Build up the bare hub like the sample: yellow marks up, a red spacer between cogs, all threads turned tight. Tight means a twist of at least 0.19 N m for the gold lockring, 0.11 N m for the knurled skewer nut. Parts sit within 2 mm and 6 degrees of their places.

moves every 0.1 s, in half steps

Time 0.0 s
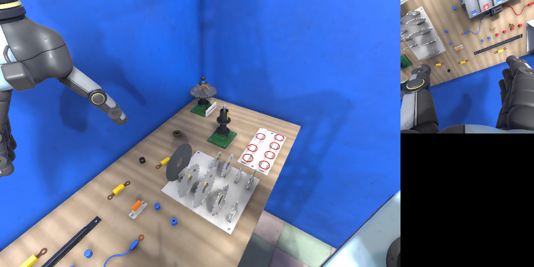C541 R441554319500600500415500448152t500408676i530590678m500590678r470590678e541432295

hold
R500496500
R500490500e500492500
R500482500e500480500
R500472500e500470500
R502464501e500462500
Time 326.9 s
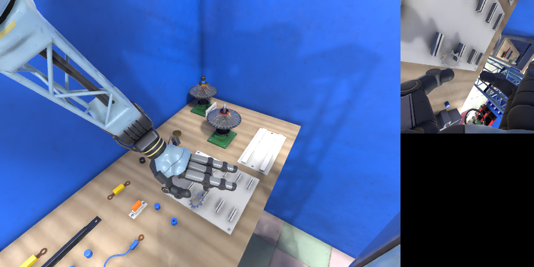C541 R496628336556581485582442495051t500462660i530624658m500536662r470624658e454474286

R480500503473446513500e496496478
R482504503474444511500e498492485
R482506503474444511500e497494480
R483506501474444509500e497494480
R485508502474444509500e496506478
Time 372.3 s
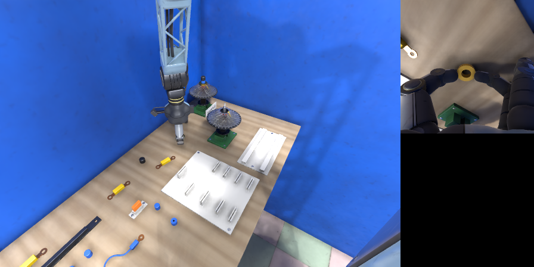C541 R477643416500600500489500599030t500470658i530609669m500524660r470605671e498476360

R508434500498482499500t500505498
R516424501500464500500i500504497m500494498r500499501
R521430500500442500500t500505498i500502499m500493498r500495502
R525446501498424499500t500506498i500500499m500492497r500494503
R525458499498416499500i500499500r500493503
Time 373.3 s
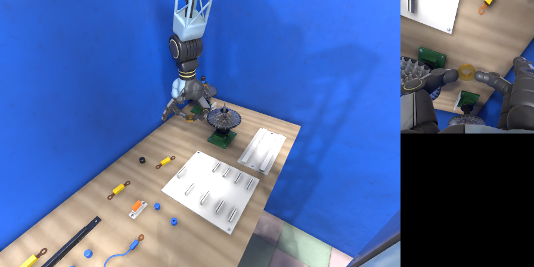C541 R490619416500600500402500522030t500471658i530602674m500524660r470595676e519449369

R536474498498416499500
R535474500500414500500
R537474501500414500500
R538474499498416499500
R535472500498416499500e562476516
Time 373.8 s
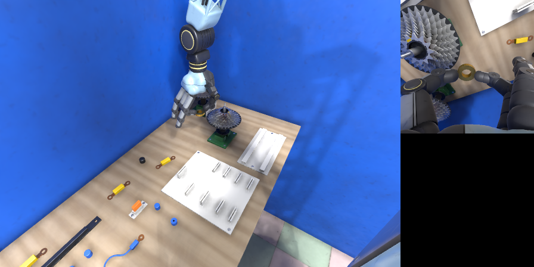C541 R499612416501600500415500447030t500471658i530601674m500524660r470595676e535442374

R535474500499416502500e563478514
R535474500499414502500
R538474499500414500500
R537472501500416500500
R538474499498416499500
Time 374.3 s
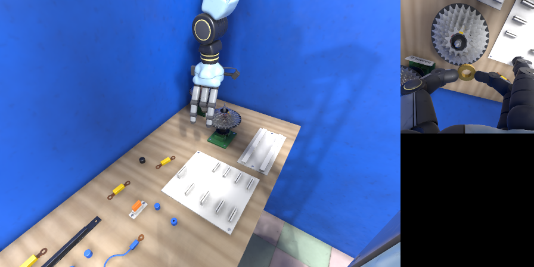C541 R509605416500600500476500403030t500471658i530601674m500524660r470595676e551437377

R542472500498416499500
R548470500500420500500
R554478501500442500500
R554492499500468500500
R538512499499488502500
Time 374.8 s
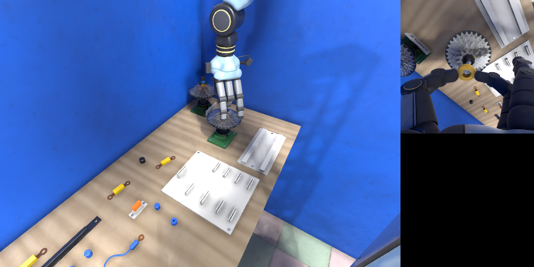C541 R521600416500600500528500404030t500471658i530601674m500524660r470595676e569433379

R517522499
R502518499498500499500
R498506501
hold
hold
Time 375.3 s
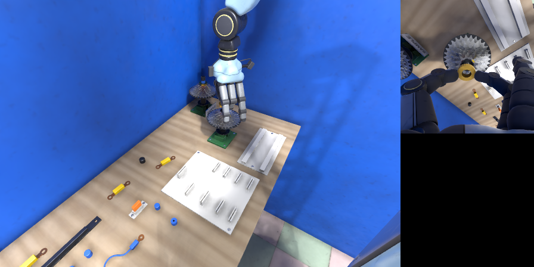C541 R522603416500600499528499404030t500471658i530601674m500524660r470595676e571436380

R501500498
R503502497499500504500
R505504497498500508500
R506506500498500508500
R504508501
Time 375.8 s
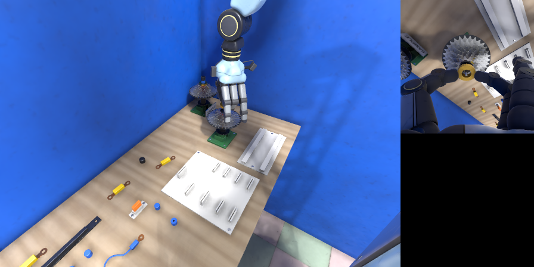C541 R523604416496600498528499404030t500471658i530601674m500524660r470595676e575437380

R498508499
R499508498
R502508499
R502510501
R500510500
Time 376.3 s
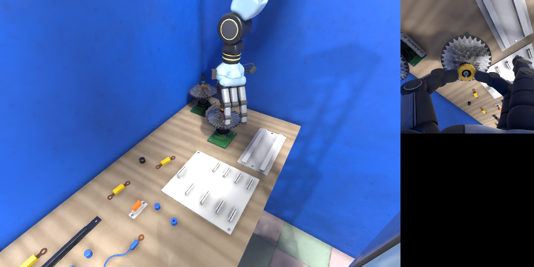C541 R523607416496600498528499404030t500471658i530601674m500524660r470595676e575439381

R498508499
R500506500
R500506500
R500506500
R500504500
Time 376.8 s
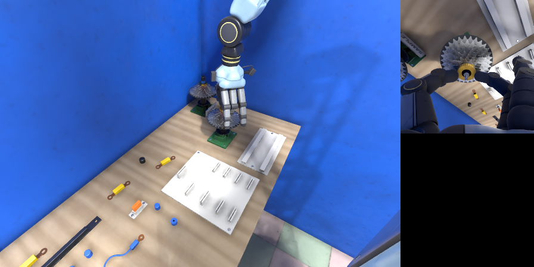C541 R523608416496600498528499404030t500471658i530601674m500524660r470595676e575440382

R501504498
hold
R500500500
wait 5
R500500500500506500500
R501500498501528498500t500508497i500500499m500488495r500502500
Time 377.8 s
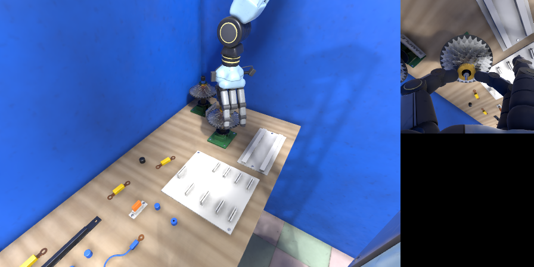C541 R523608416496600498525499403030t500471658i530601674m500524660r470595676e574441382

R501500498501554496500t500510495m500485493r500501500
R501502498499580496500i500499500
R500502500499596496500i500495502r500499501
R500502500499606496500r500499501
R502502501499612496500
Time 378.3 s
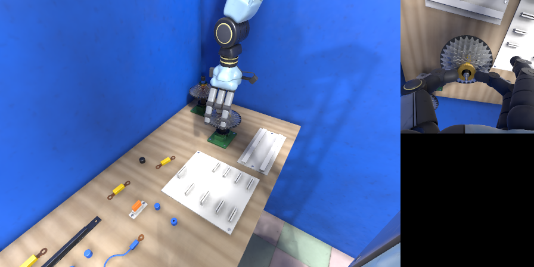C541 R523608416499600500449500414030t500471658i530596675m500524660r470596676e560436379

R502502501499614496500
R502502499499614498500
R502502499501614498500
R504502499501614498500
R504502499500614500500
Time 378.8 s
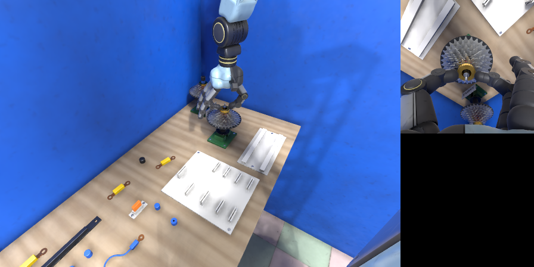C541 R522609417500600500400500498030t500471658i530596676m500524660r470595676e545434375

R504502499500616500500
R504502499500616500500
R504502499501614498500
R504502499499614498500
R504502499499614498500e444506479
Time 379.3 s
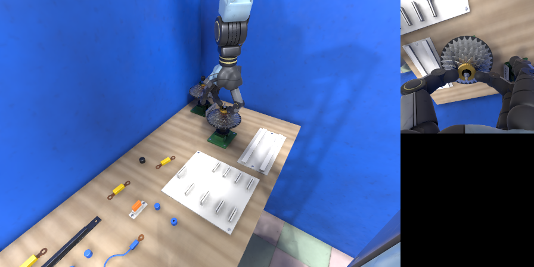C541 R523609417500600500447500585030t500471658i530596676m500524660r470595676e534434371

R504502499500614500500
R505502497501614498500
R505502497501614498500
R505502497501614498500
R505502497500614500500
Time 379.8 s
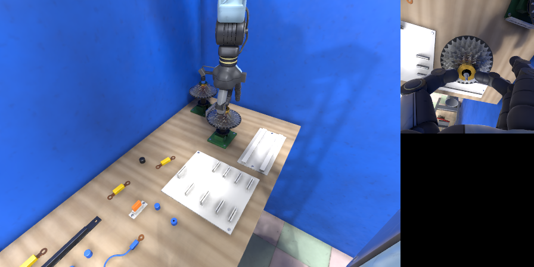C541 R523609417500600500545500589030t500471658i530596676m500524660r470595676e521436366

R505502497500614500500e443520475
R505502497501612498500
R505502497501610498500
R503502497501606498500
R504502499500602500500
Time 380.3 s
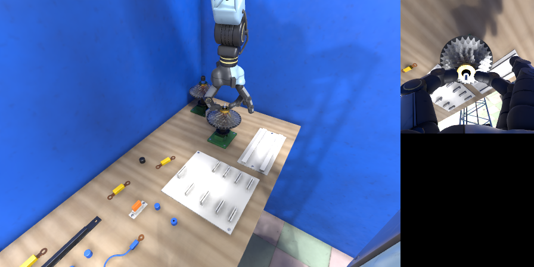C541 R523609416500600499599500512030t500470658i530596676m500524660r470595676e507441359

R504502499501598498500
R502502499501596498500
R502502499502596499500
R504502499502594499500e456530472
R504502501501592498500e451538469
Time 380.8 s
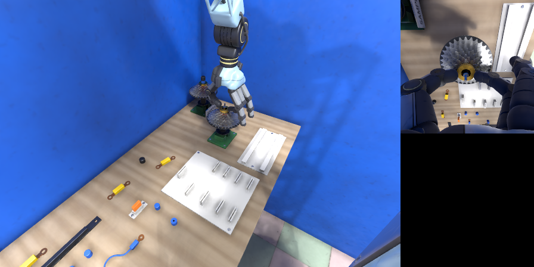C541 R523609416500600500574500433030t500470658i530596676m500523660r470595676e497446353

R504502501501590498500
R504502501500590500500e467530478
R506502502500590500500e451552467
R506502502501590498500e432576449
R506502502501586498500e432584442
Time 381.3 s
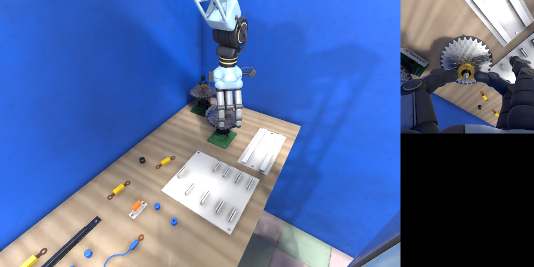C541 R522609416500600500503500400030t500470658i530596676m500524660r470595676e484458344

R506502502501580498500e452572457
R506502502500570500500e477542479
R506502502501554498500
R506500500501528498500
hold
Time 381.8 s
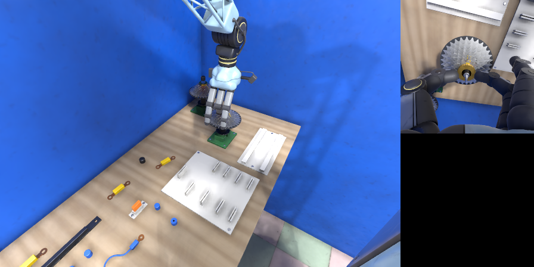C541 R522609416500600499458500409030t500471658i530596676m500524660r470595676e478468338

hold
R506500500500496500500t500508496i500499501m500487494
R506502500500494500500t500504498i500499500m500494498
R504502501500494500500t500499500i500500499m500500501
R504500501500490500500i500501500m500501500
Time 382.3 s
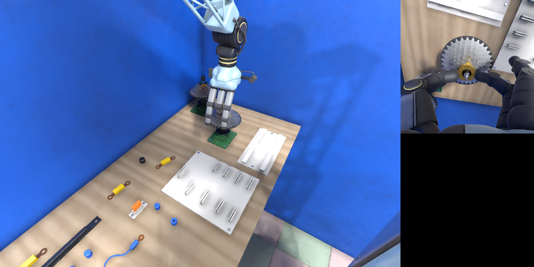C541 R522609416500600499460499408030t500471658i530595676m500525661r470595676e478467338

R502502501500470500500t500498500i500501500e499498498
R502502499500446500500t500498500m500501499
R501502498500424500500t500497500m500502500e529452527
R502502499500414500500t500494500i500507497m500507500r500507497e566412559
R502500501500408500500t500496500i500517491m500506500r500517491e593396575
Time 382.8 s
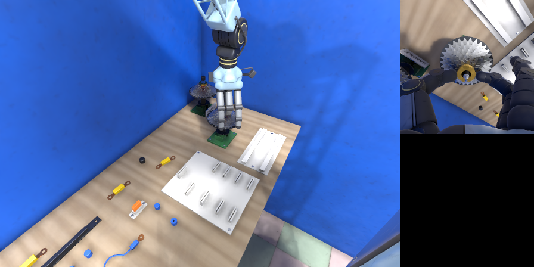C541 R523610416500600500517500401039t500467658i530599674m500529660r470599675e484458344

R502498501498408499500t500498500i500517490m500504500r500517490e596410570
R498496501498406501500i500515490r500513491
R496498501498406501500i500512491r500506495
R498500499500404500500i500511491r500515488
R500500500500402500500
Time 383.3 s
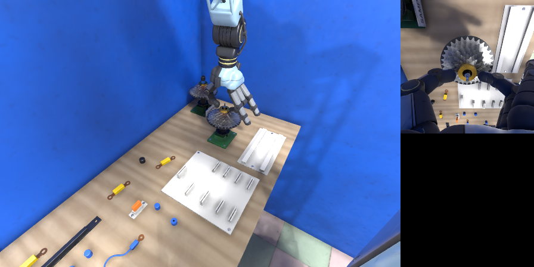C541 R522609416501600500586500449043t500466658i530621660m500532660r470616664e502443356

R502500499498400501500
R502498501498398501500i500502498r500505496
R502500501500396500500r500502498
R501500498500396500500
R500500500499394502500
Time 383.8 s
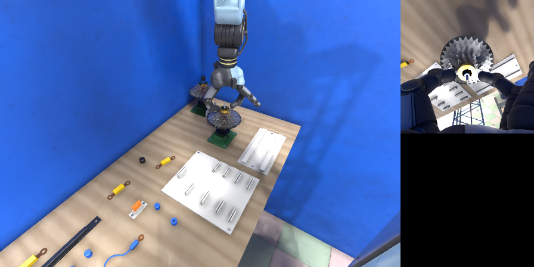C541 R523609416501600500592499539043t500466658i530624657m500532660r470625657e514438362

R500498500498394501500
R500500500498396499500
R498500499500396500500
R500500500499394502500
R502498501498394501500
